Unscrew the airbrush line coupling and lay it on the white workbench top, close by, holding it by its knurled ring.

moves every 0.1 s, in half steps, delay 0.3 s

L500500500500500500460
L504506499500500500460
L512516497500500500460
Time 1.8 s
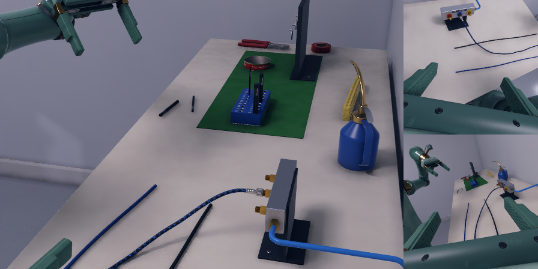C526 R450584371537507593592511462110e378631332 L455575498544573448425498434110e411584577

R498498501 L527532493500500500460
L547548488500500500460
L562556477
L570556465500498500500e538512483
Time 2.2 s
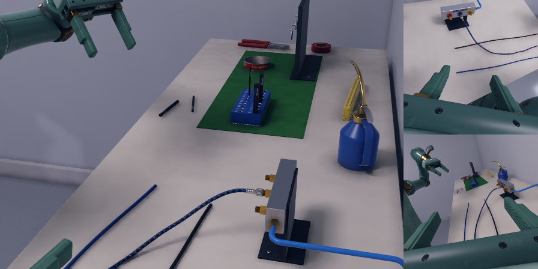C526 R450584371537507593592511462110e378631332 L457578498544573448425498434055e411585577

L573548456503494501500e571530463
L577540445503494501500
L576532437503492503500
L574526432504488505500
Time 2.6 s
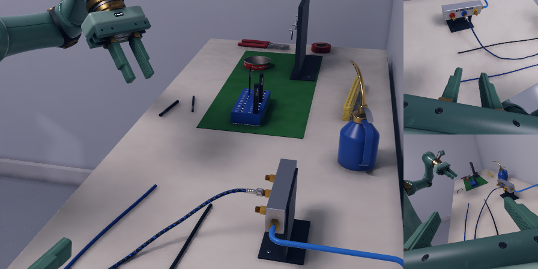C526 R450584371537507593592511462110e378631332 L468588493543574448425497433030e415588575

L569518429507484506500
L567512430507480508500
L563508432507476508500
L558508436508474510500e565470420
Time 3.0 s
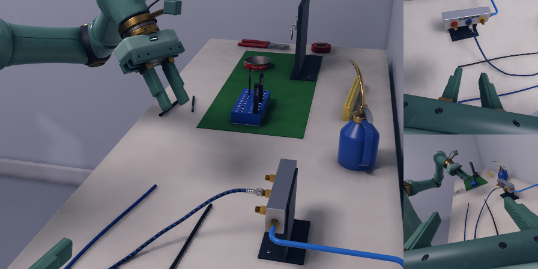C526 R450584371537507593592511462110e378631332 L486597479544577453431496428030e434594561

L553508440509472512500e555454426
L549508444510470513500e547444429
L542512453510470513500e538446433
L536516462509472512500e529456439
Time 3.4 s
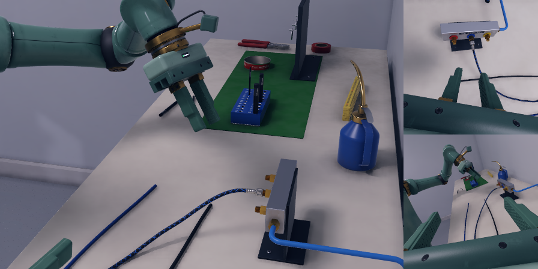C526 R450584371537507593592511462110e378631332 L499599465544583466444495417030e450591544

L529518471506474510500e522464448
L523518482506478510500e514470460
L516516491505484507500e509478473
L507510497501490504500e504484488
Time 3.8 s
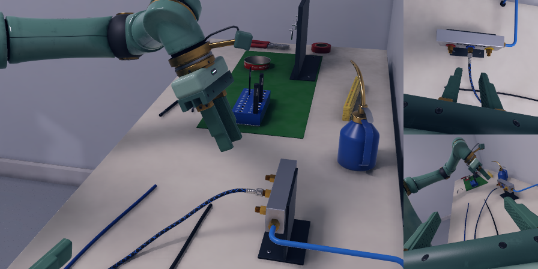C526 R450584371537507593592511462110e377631332 L508603455541589480463496407030e459580529

L502506499501494502500
hold
hold
hold
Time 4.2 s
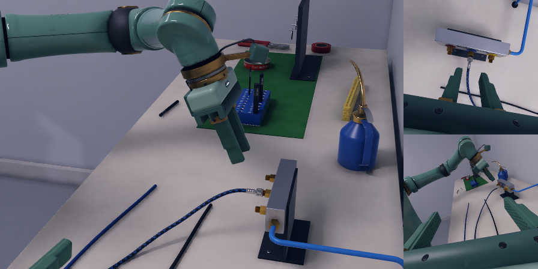C526 R450584371537507593592511462110e378631332 L511606453538592487473497404030e461575523

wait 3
L498498501
hold
hold
L504516500
L512534497
L519550494500498500500
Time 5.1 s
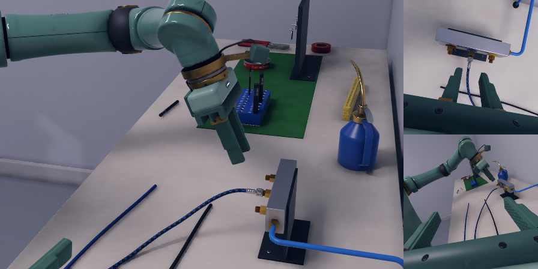C526 R450584371537507593592511462110e378631332 L511606453537592487474497404030e461575523

L524556495e501518491
L522554496e501514491
L516542496
L509528496
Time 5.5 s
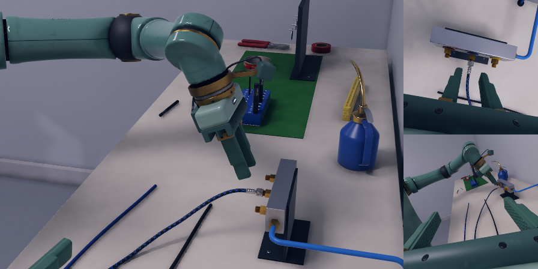C526 R450584371537507593592511462110e378631332 L514614452537592488475497403030e461579521

L507516497
L504506500
L500502500500498500500
hold
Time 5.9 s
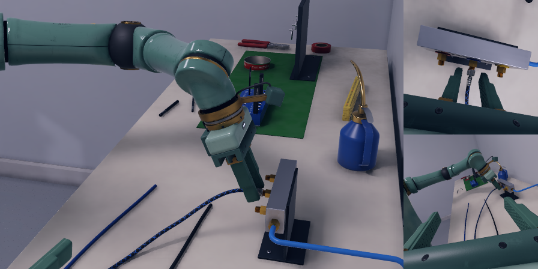C526 R450584371537507593592511462110e377631332 L518623451537592488475497403030e461582520

hold
L498498501494500500470
L498500501486500503500
L498500501476500505500
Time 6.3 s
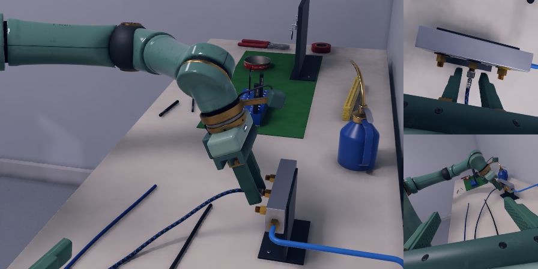C526 R450584371537507593592511462110e377631332 L518623451537592488476497403030e461582519

L497500497469500508500
L497500497467500509500
L497500497467500509500
L496500495465500510500
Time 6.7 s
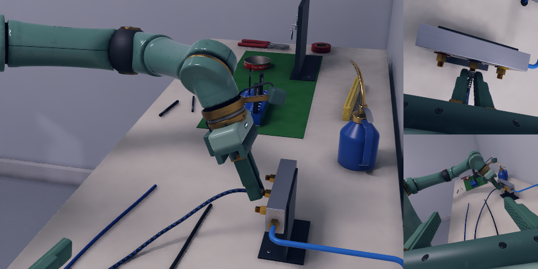C526 R450584371537507593592511462110e378631332 L518623451535591476476484404012e460585522

L496500495465500510500
L496500495465500510500
L496500495465500510500
L496500495465500510500
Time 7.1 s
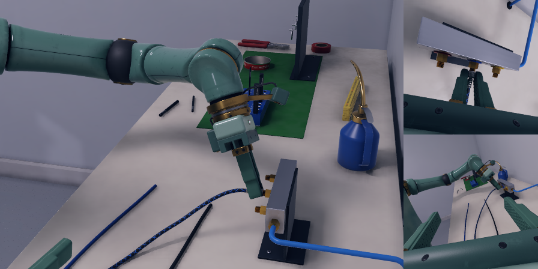C526 R450584371537507593592511462110e377631332 L518623451529584454478459412012e457593529

L496500495467500509500
L495500493467500509500
L495498493465500510500
L495498493465500510500
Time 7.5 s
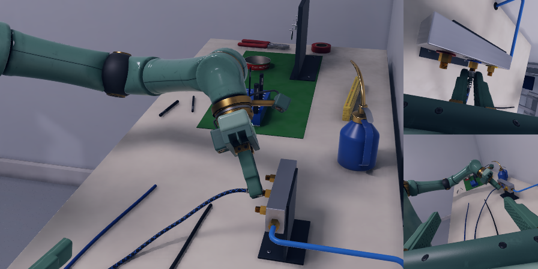C526 R450584371537507593592511462110e377631332 L518623450524570433481436426012e452601533

L495498493467500509500
L495498493467502509500
L495498493467502509500
L495498493473500507500
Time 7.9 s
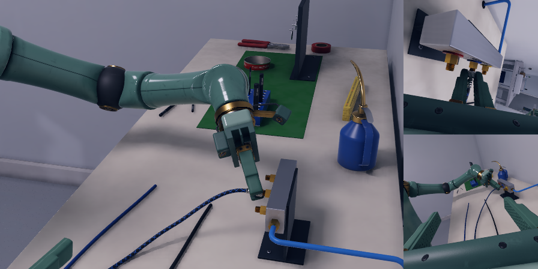C526 R450584371537507593592511462110e377631332 L518622450520552417486418445012e448609534

L495498493481500506500
L495500493489502504500
hold
hold
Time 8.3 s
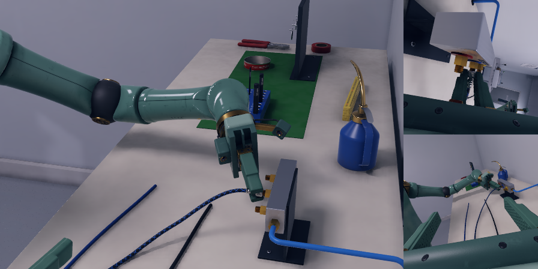C526 R450584371537507593592511462110e377631332 L518622450518534408491407464012e444616533

L497500499512500497518
L498500501526502494500
L498502501541502490500
L498502501555502487500
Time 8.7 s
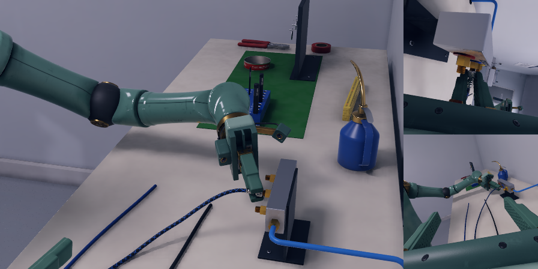C526 R450584371537507593592511462110e377631332 L518622450518532407491406466012e444618532

L501502504561500484500
L501500504562500484500e536436488
L501502504565500485500
L501500504565500485500
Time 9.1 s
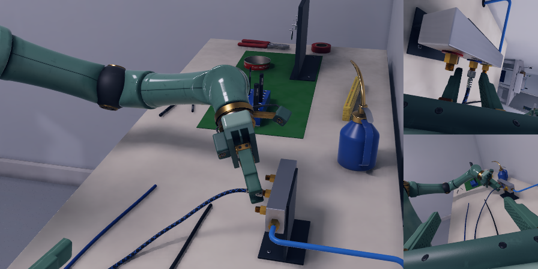C526 R450584371537507593592511462110e377631332 L518623450520555419485420442030e448609534

L501500504564500483500
L500500504564500483500
L500498504565500485500
L500498504563500486500
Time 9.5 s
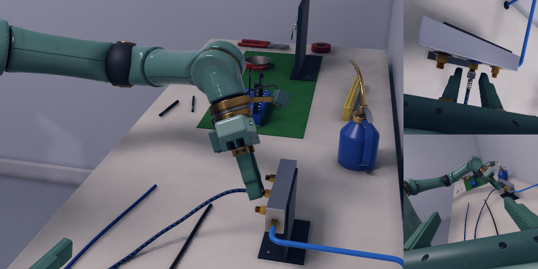C526 R450584371537507593592511462110e378631332 L518623451530585456477462410030e456595530

L499498503563500486500e518416422
L499498503565500485500e509404410
L502494506565500485500e500414397
L500494506565500485500e490438390
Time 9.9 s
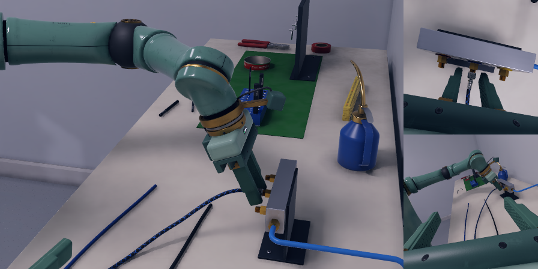C526 R450584371537507593592511462110e378631332 L518624451540591498476509403030e462581518

L500494504564500483500
L498494501562500484500
L497494499563500486500
L497496499561500486500
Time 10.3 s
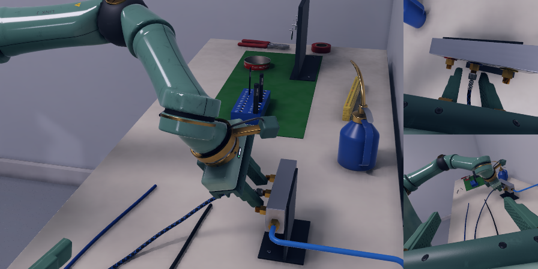C526 R450584371537507593592511462110e378631332 L519623452551577539480555419030e462564497

L497498497551500488500
L496498495538502491500
L495500498520502496500
L496502500506500500500
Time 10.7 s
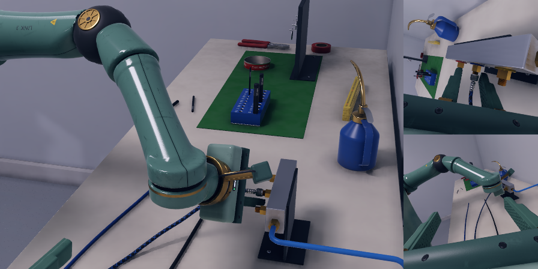C526 R450584371537507593592511462110e378631332 L519622453558546568488586451030e456564474

hold
hold
hold
hold
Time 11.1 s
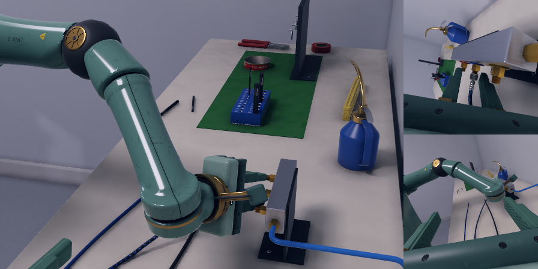C526 R450584371537507593592511462110e378631332 L519622452559535572491592463030e453568467

L497504499488500503470
L497508497475500508500
L499506498460500512500
L500504500445500513500e532478591
L501504502439500516500
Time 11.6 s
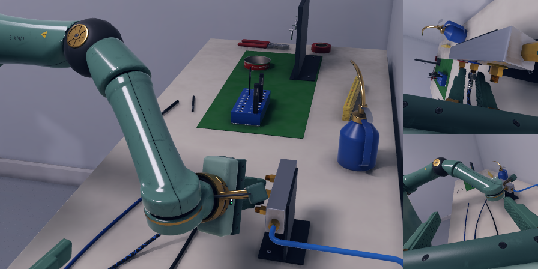C526 R450584370537507593592511462110e378631332 L518623452559540570489590457012e454567468

L499504503438500516500e523482605
L498504501438498516500
L498504501438498516500
L498504501438498516500
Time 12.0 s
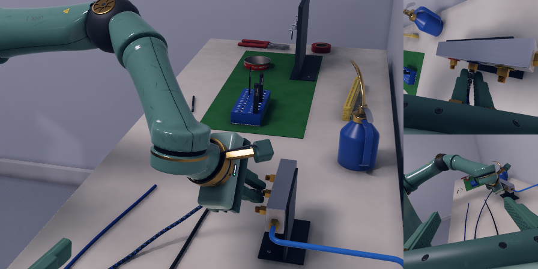C526 R450584371537507593592511462110e377631332 L518623451553570548481565426012e460563485

L497504499438498518500
L497504499440500517500
L497504499439500516500
L496502500438498516500
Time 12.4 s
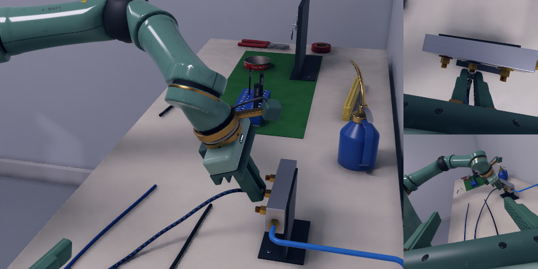C526 R450584371537507593592511462110e377631332 L518623451545588514476527407012e462565507

L495502498440498517500
L495502498440500517500
L495502498440500517500
L495502498440498517500
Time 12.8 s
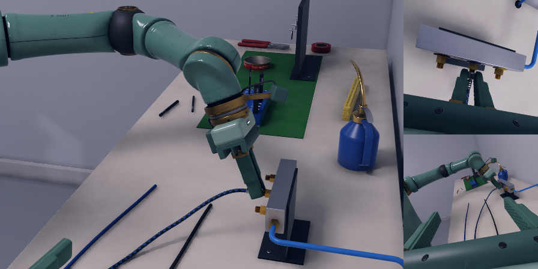C526 R450584371537507593592511462110e378631332 L519622451533588466476473407012e460576526

L495502498440498517500
L493500499438500518500
L493500499442500517500
L493500499454498514500
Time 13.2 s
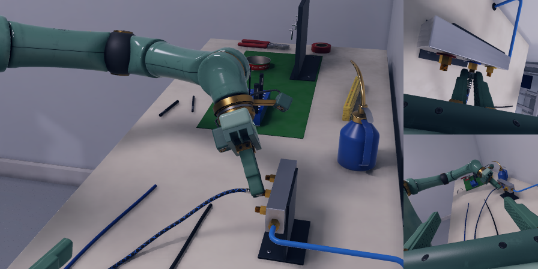C526 R450584371537507593592511462110e378631332 L519622451524571434480437425012e454591537

L494502500468498511500
L494502500481500507500
hold
hold
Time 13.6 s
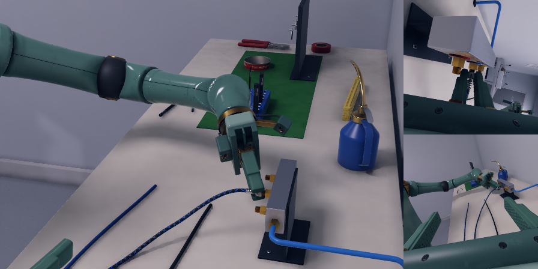C526 R450584371537507593592511462110e378631332 L519622450518537409490409461012e448605539

L496502501512502497513
L498502501526502494500
L498502501541500490500
L498504501553500487500
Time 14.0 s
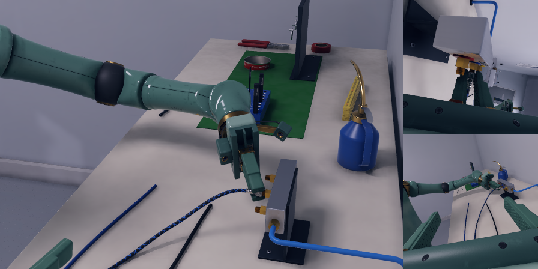C526 R450584371537507593592511462110e378631332 L519621450518533407491407465013e446608538

L498502501561502486500
L501500502563500486500
L501500502565500485500
L499502503564500483500
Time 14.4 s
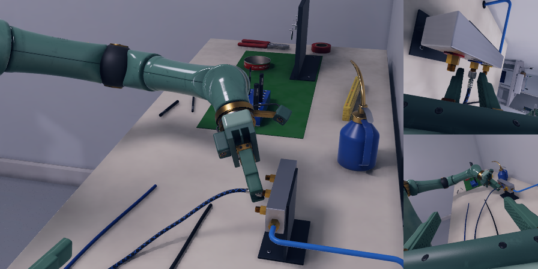C526 R450584371537507593592511462110e378631332 L518623450521559422484424438025e450599539

L500500504562500484500
L500500504563500486500
L500500504565500485500
L499500503565500485500
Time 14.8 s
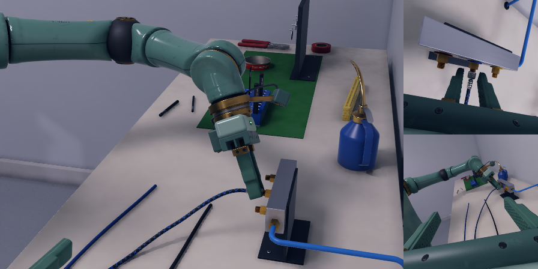C526 R450584371537507593592511462110e378631332 L518623451530585456477462410025e457583533

L499498503563500486500
L499498503563500486500
L499498503565502485500
L498498501565502485500
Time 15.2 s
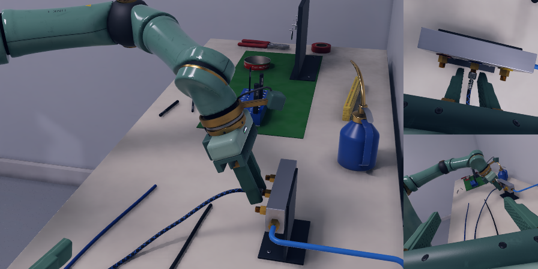C526 R450584371537507593592511462110e378631332 L518624451540591498476509403025e462570518

L498498501563500486500
L496498501562500484500
L496498500563500486500
L495496498561500486500
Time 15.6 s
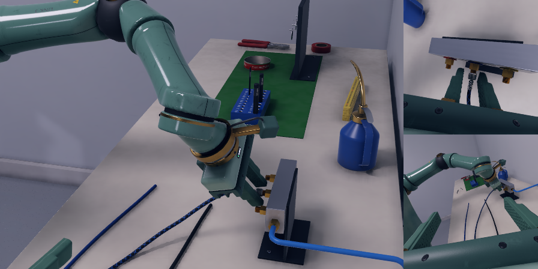C526 R450584371537507593592511462110e378631332 L519623452551577538479554418025e462561497

L494498496551500488500
L496500495538500491500
L497502497520500496500
hold
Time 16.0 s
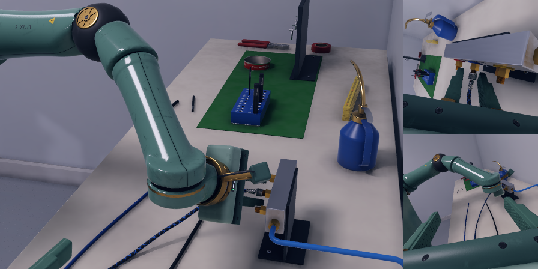C526 R450584371537507593592511462110e378631332 L519623453558547567488586450025e456563474

hold
hold
hold
hold
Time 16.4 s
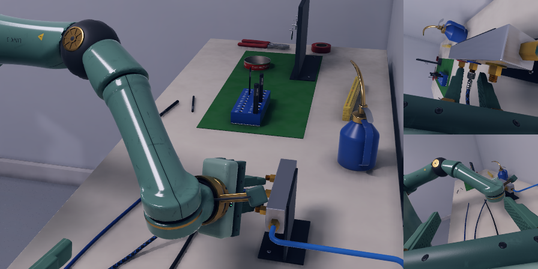C526 R450584371537507593592511462110e378631332 L518623452559537572491592461025e453567466

hold
L498500501
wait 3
L498498501488500503475
L498500501476500505500
L500504500460500512500
L498504501446500515500
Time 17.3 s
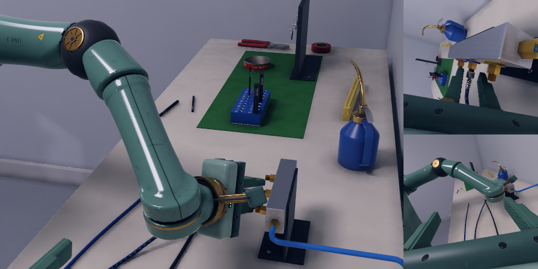C526 R450584371537507593592511462110e378631332 L518624452559538572490591460022e453568466

L498504501438500516500
L498504501438500516500
L497504499438500516500
L497504499438498516500
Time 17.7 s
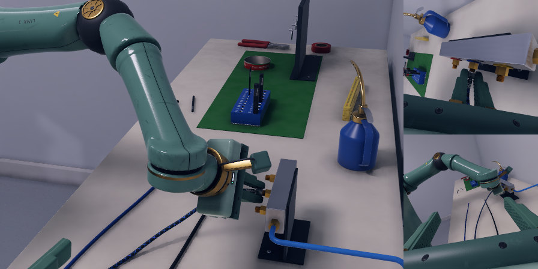C526 R450584371537507593592511462110e377631332 L518623452555563555483572433012e457561478

L497504499438498518500e506540607
L496504500440500517500
L495504498439500516500
L495502498438498516500
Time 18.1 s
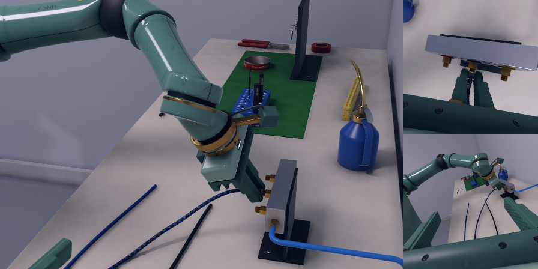C526 R450584371537507593592511462110e377631332 L518623451547585523477537410012e462562502

L495502498438498518500
L495502498440498517500
L495502498440500517500
L494500496440500517500
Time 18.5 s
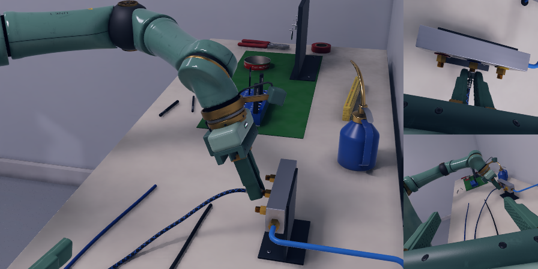C526 R450584371537507593592511462110e378631332 L518623451535590476475484404012e461573523

L492500497440498517500
L492500497440498517500
L492500497438500518500
L493500499440500517500
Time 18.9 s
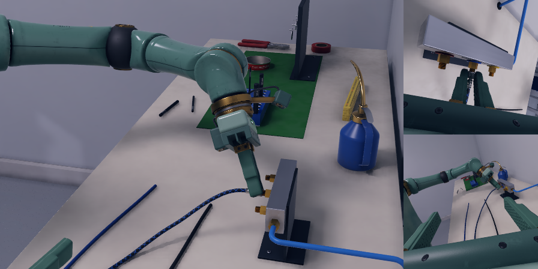C526 R450584371537507593592511462110e378631332 L518622451526577441479445419012e455588536

L493500499452500515500
L493500499468500511500
L494502500483500507500
L494502500
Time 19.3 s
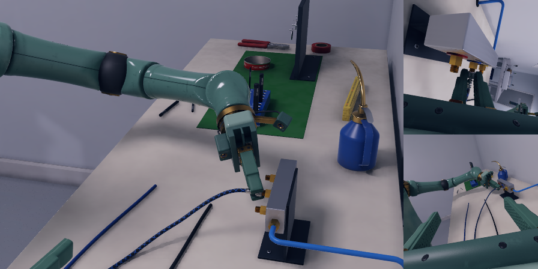C526 R450584371537507593592511462110e378631332 L518622450518541410488411457012e449603540

hold
hold
L496502501512500497513
L498502501524500495500
L498502501541502490500
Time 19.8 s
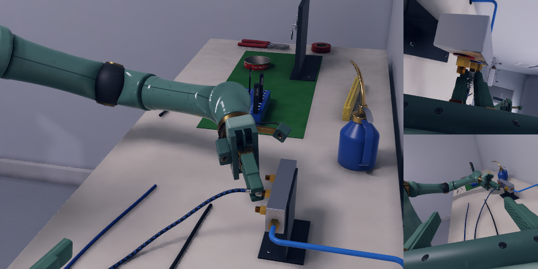C526 R450584371537507593592511462110e378631332 L518622450517531407491406467012e446609538

L500502500555502487500
L501502502561500486500
L499502503563500486500
L500502504564500483500
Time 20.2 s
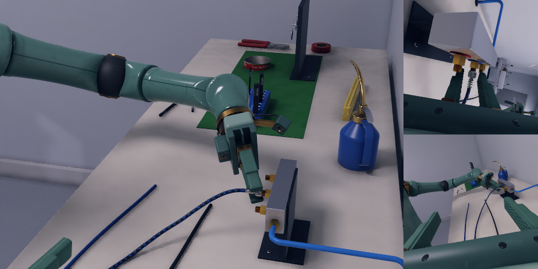C526 R450584371537507593592511462110e378631332 L518622450519545413487413452025e449603539

L501500504564500483500
L501500504565500485500
L499500503565500485500
L499500503562500484500
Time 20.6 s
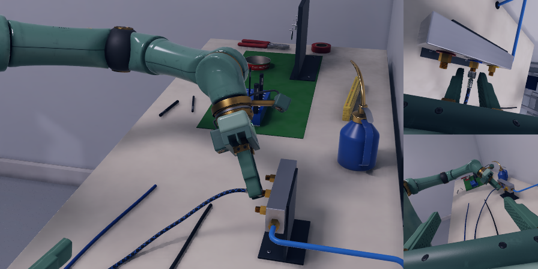C526 R450584371537507593592511462110e378631332 L518623450526577441479445419025e455587536

L500498504562500484500
L500498504565500485500
L499498503565500485500
L498498501565500485500
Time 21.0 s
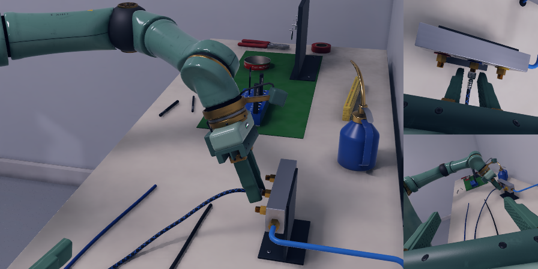C526 R450584371537507593592511462110e378631332 L518624451536591481475490404025e461573523

L499498503565500485500
L498498501563500486500
L497498499563500486500
L496498500565500485500
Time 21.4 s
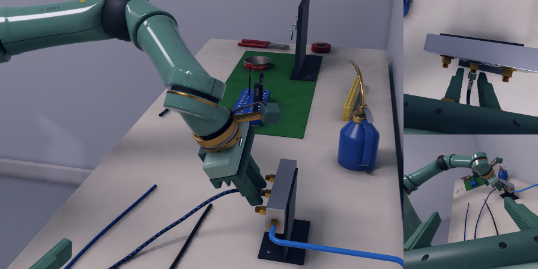C526 R450584371537507593592511462110e378631332 L518624452547585524478537410025e462563503

L496498500563500486500
L497498497551502488500
L496498495536502492500
L495500498518500497500
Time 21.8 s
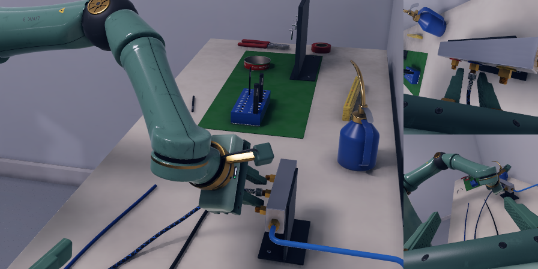C526 R450584371537507593592511462110e378631332 L519623453555559558485576437025e458561479

L496500500506500500500
L497502499
hold
hold
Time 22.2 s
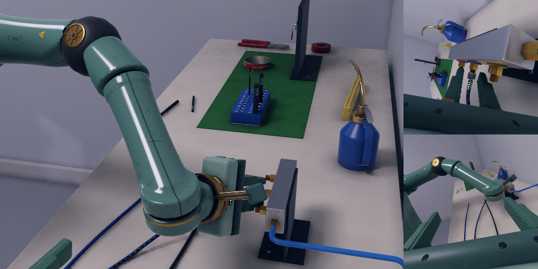C526 R450584371537507593592511462110e378631332 L518623452559537572490591460025e453567466

L498500501490500502475
L498502501477498507500
L498502501460498512500
L498504501446500515500
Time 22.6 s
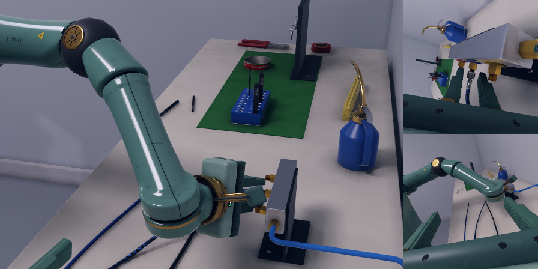C526 R450584371537507593592511462110e378631332 L518623452559537572490592461025e453567466

L498506501438500516500
L498506501438500516500
L498504501438500516500
L497504499438498516500
